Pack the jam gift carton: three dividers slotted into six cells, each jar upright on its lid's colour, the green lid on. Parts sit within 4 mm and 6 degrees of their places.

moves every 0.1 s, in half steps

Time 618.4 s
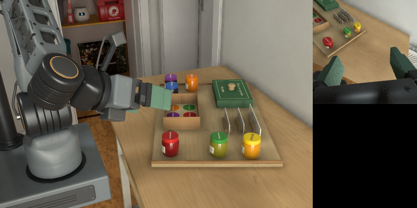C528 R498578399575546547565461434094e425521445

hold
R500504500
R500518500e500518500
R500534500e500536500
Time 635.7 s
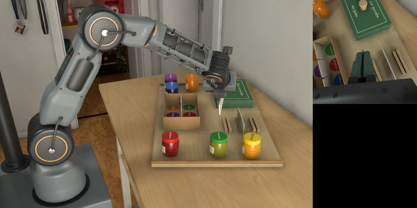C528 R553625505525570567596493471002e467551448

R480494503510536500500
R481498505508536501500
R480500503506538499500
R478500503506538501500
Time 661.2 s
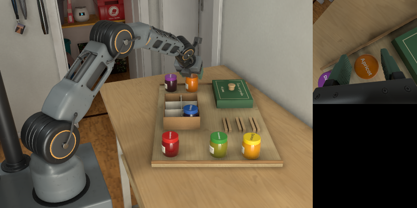C528 R535636571526576560592500461060e470569481

hold
R500500498500500500460
R500500500500500500460
R502500500500500500460
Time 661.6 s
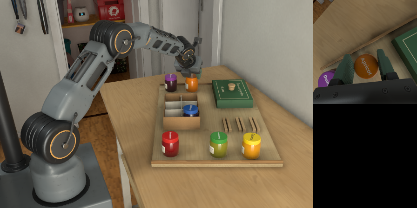C528 R535636571525576560592500461047e470569481

R500500500500500500490
R500500500500500500490
R500500500500500500490
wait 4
R500486500
R500468498
R497444492504500497500
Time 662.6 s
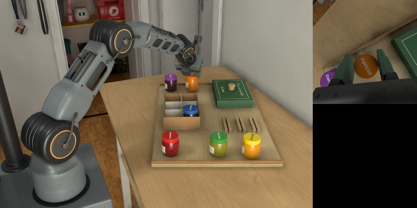C528 R535634571525576560592500461047e470568481

R491430483505500493500
R480424463505500495500
R471430444504498497500
R462448425
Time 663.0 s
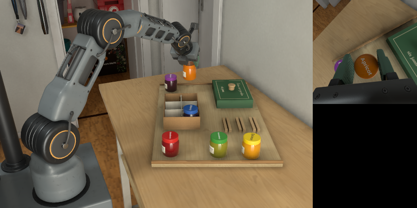C528 R531619564528573563592498462047e463557472

R456468414498498502500
R451484409496500503500
R451496409495500505500
R453502410495500505500
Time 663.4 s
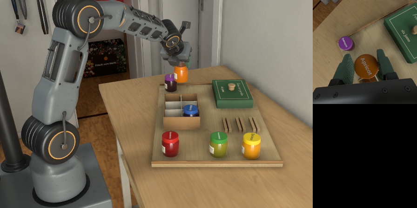C528 R521615545526574562592499462047e452547458

R459504421
R471510444498502502500
R481514467
R491512483
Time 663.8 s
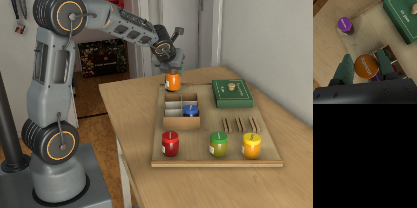C528 R515616533525575561592500461047e445543450

hold
hold
hold
R500514500
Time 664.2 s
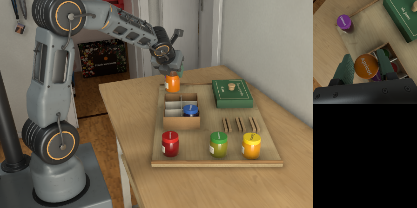C528 R514617532525575560592500461047e445543450

R500530500
R500536500
R500532498
R500532498
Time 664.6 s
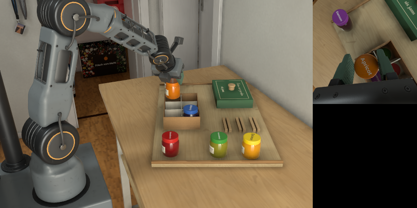C528 R514624532525576560592500461047e447544452

R500536500
R500540500
R500542500
R500534498
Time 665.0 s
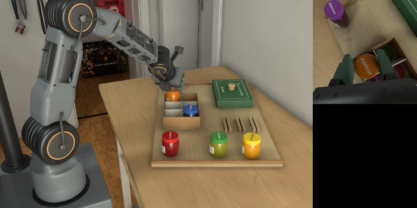C528 R514633532525576560592500461047e451545455

R500524498
R500512498
hold
hold
R500500500500500500510
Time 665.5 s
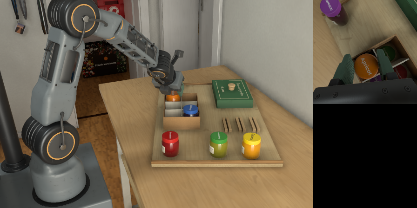C528 R514635532525576560592500461047e452546456

R500500500500500500508
hold
hold
hold
hold
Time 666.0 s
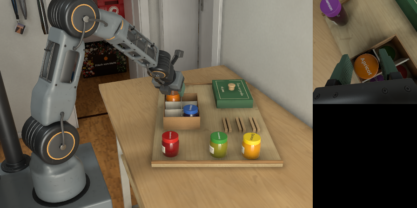C528 R514635532525576560592500461055e452546456

hold
hold
R500486500
R498470502500500500515
R499460518500498498500
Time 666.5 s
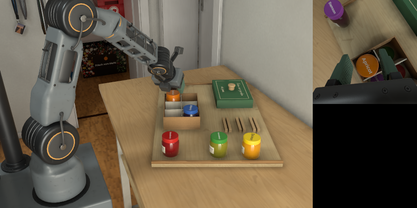C528 R514631532525576560592500461055e451545455

R498458541502494498500
R499472571500490502500
R499488593499490504500
R497500608496490503500
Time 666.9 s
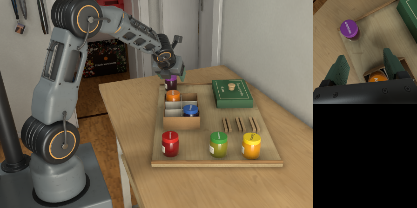C528 R514627549521576561594501467070e453547460

R497500610498492500500
R499498606498494500500
R499500597498494500500
R499508569500496498500
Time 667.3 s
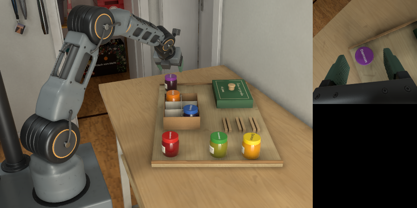C528 R513627570518578561596500472070e458556474

R500514540
R499508520
hold
hold
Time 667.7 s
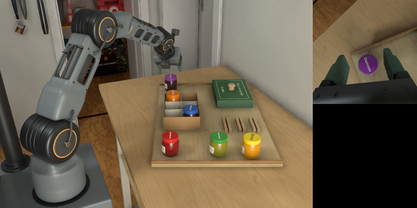C528 R513628574518577561596500472070e459559478

R502500498
R502502500
R502510500
R500522500
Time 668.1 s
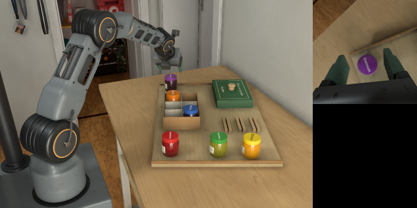C528 R514630574518577561596500472070e460560478

R500530498
R500532500500500500490
R500526500
R500518500
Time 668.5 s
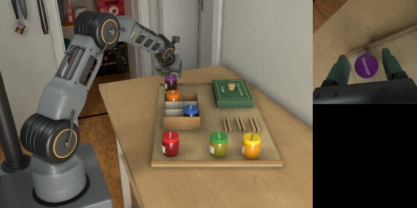C528 R513636574518577561596500472061e461561480

R500508500
hold
hold
R500500498500500500460
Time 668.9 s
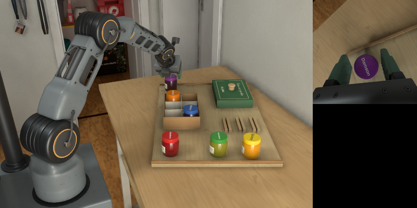C528 R513637574518577561596500472056e461562480

R500500498500500500460
R500500500500500500460
R500500500500500500490
R500500500500500500490
R500500500500500500490
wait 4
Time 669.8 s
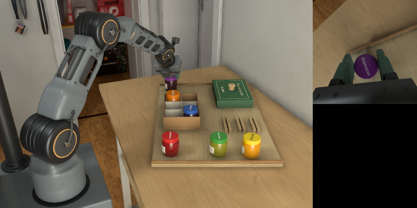C528 R513637574518577561596499472047e461561480

R500484500
R502468498
R500446490504500497500
R500432478507500495500
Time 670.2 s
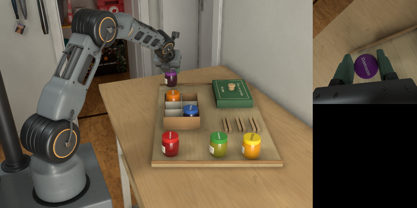C528 R514629573519576562596499472047e460559478

R499428456505498495500
R499434431503498495500
R500450413500498498500
R498466401
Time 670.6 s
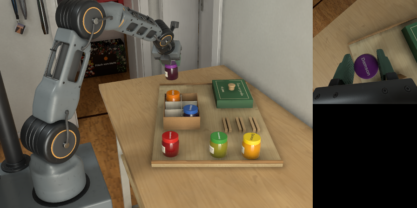C528 R514616557520574564596497473047e454550466

R498484399494500503500
R499492395494500503500
R499498395495502505500
R499500395
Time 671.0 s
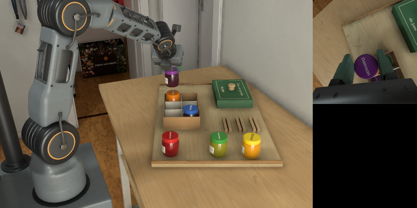C528 R513615535519577562596499472047e447544452

R498502401498504502500
R500504411498506502500
R500510435
R500514462
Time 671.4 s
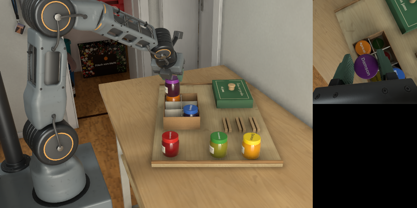C528 R513616519520577561595499470047e441541444

R501510484500502500500
R501504494
hold
hold
